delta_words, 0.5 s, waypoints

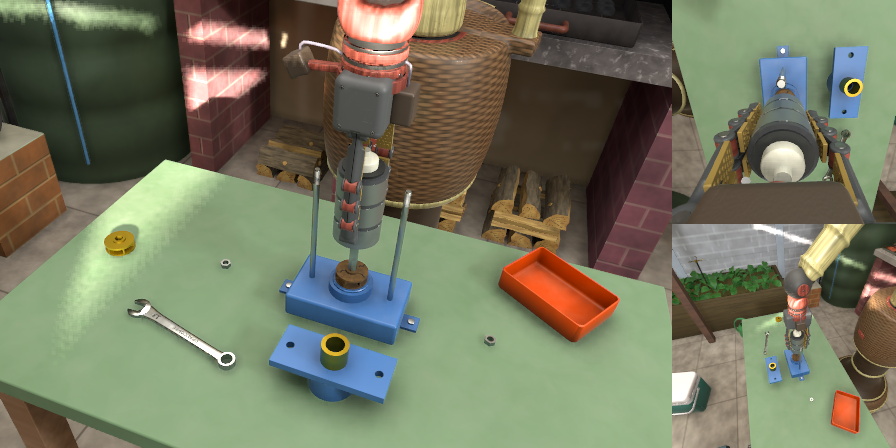R 51 386 519, 1 100 0, -33 1 -95, 56. Camera 547, 4 62 79, 100 -6 0

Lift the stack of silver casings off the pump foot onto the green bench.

R right 19 up 17 away 52 close 10
